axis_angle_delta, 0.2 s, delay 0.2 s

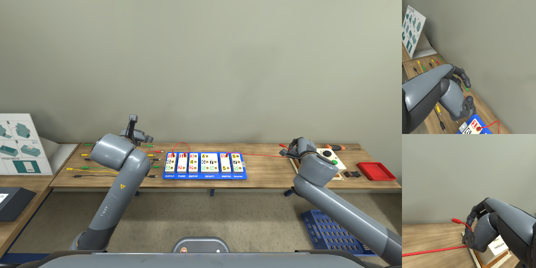R 480 -402 129, 41 -5 -91, 71 -61 35, 0, tips 19 35 108, 24 48 108, 6 44 70, -13 41 62. L 487 222 214, 58 -42 -70, -45 -88 16, 9, tips 17 -28 107, 26 -64 109, 6 -44 75, -13 -40 67. Base. Head 0 48. Camera 130 2 625, 67 0 -74, 0 -100 0

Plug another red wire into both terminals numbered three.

right position: 0.0 -0.8 -1.6; rotation: -0.53 0.51 0.68 24.8; thumb: -0.2 0.3 -0.2; index: 0.0 -0.1 0.0; middle: 0.0 0.0 0.0; ring: 0.0 0.0 0.0
left position: 0.0 -0.2 0.1; rotation: 0.93 -0.35 0.04 0.1; gripper: 0.9; thumb: 0.0 0.0 0.0; index: 0.0 0.0 0.0; middle: 0.0 0.0 0.0; ring: 0.0 0.0 0.0
base: 0.0 0.0 0.0
